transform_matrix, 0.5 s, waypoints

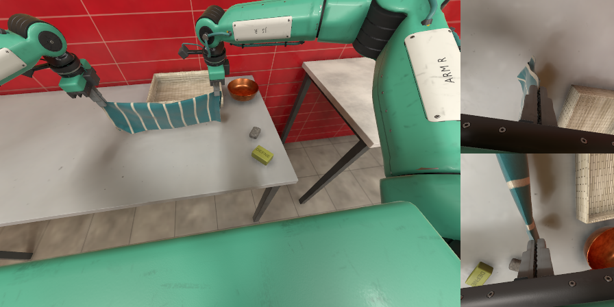R 663 -39 197, 16 0 -99, 99 2 16, 2. L 656 365 199, 16 0 -99, 99 2 16, 2. Base. Head -9 54. Camera 127 -9 550, 57 -9 -82, -15 -99 0
right matrix: -0.016 0.988 0.155 0.663 1.000 0.016 0.002 -0.039 -0.001 0.155 -0.988 0.197; gripper: 0.002
left matrix: -0.022 0.987 0.158 0.656 1.000 0.022 0.002 0.365 -0.002 0.158 -0.987 0.199; gripper: 0.002
base: 0.000 0.000 0.000
head: -0.149 0.951

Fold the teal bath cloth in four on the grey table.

right matrix: -0.016 0.981 0.192 0.725 1.000 0.015 0.002 -0.037 -0.001 0.192 -0.981 0.185; gripper: 0.000
left matrix: -0.022 0.987 0.157 0.718 1.000 0.022 0.002 0.371 -0.001 0.157 -0.988 0.186
head: -0.133 0.946
